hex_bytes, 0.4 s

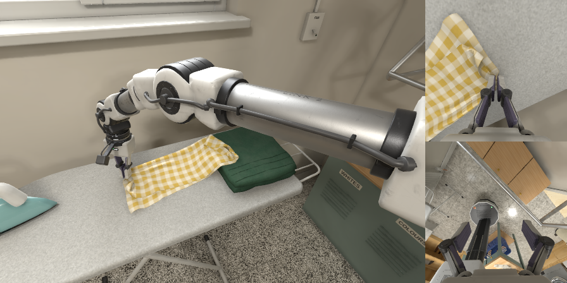R 896 131 398, 0 100 0, 94 0 -35, 96. L -255 554 487, -2 99 -13, -98 0 18, 3. Camera 1461, 3 64 76, 100 -4 0

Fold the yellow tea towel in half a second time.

8008008008008008000007FC7FE8027EB7ED801A6D
